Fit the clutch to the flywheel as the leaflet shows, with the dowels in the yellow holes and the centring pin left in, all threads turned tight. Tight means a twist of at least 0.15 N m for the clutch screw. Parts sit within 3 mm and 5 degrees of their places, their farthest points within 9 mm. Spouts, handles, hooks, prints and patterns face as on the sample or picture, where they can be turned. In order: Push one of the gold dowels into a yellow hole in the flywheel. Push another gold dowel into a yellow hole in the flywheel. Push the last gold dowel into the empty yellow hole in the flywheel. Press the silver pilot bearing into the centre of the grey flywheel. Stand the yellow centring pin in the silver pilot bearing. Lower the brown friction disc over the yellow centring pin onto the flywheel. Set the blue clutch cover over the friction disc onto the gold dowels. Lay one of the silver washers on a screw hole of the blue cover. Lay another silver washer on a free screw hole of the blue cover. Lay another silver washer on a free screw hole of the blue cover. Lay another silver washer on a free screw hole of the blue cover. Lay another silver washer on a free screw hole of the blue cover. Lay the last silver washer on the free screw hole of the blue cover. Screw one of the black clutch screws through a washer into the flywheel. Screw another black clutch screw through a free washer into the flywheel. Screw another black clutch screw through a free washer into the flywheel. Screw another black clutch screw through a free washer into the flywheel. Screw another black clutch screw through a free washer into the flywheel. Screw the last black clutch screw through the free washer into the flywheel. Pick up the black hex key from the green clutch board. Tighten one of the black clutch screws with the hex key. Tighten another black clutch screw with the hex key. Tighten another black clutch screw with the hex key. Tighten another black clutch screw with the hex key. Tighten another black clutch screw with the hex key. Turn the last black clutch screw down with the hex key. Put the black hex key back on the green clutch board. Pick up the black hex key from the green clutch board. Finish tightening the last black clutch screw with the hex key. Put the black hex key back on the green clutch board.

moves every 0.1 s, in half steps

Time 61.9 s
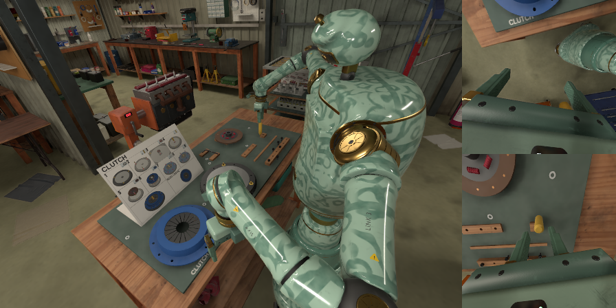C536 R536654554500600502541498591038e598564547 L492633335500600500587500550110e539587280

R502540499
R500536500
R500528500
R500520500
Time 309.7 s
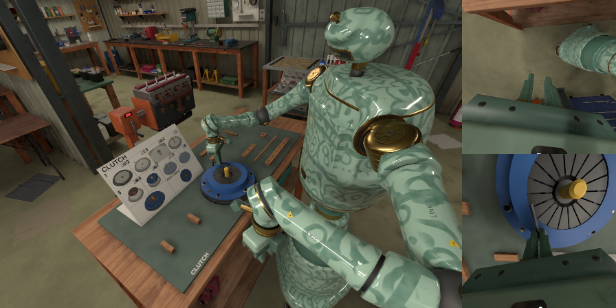C536 R474664466507600494467496406005e533621502 L512633328499600501578500562021e567581280

R497500490500534500500
R495500491498534501500
R495500491497536500500
R495500491499534498500
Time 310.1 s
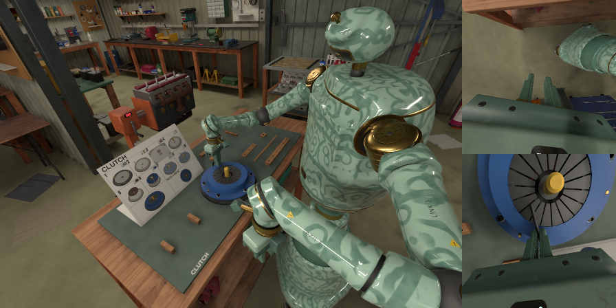C536 R473665464505600491443496418005e533621502 L512633328499600501578500562021e567581280

R494500492500534500500
R494500492500534500500
R494500492500534500500e501506492
R492500494500534500500
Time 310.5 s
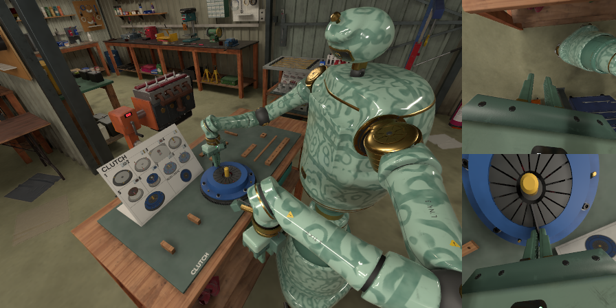C536 R471665462503600491426496433005e532621500 L512633328499600501578500562021e567581280

R492500494498534501500
R493500495498532501500
R496500498500520500500
hold
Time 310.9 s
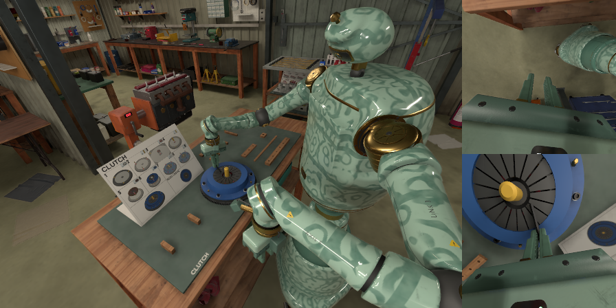C536 R470665461500600491412496453005e532622500 L512633328499600501578500562021e567581280

hold
hold
hold
R496500498500516500500
R492500496500532500500
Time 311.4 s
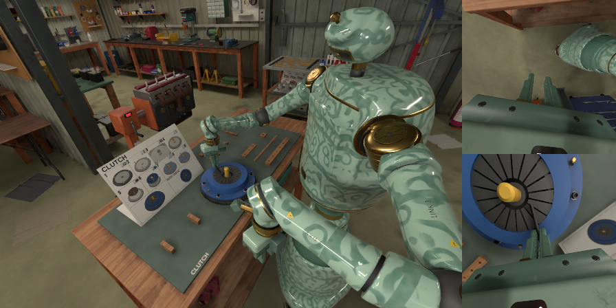C536 R469665461500600491411496456005e532622500 L512633328499600501578500562021e567581280

R489500496500538500500
R490500498498538501500
R490500498498538501500
R492500499500536500500
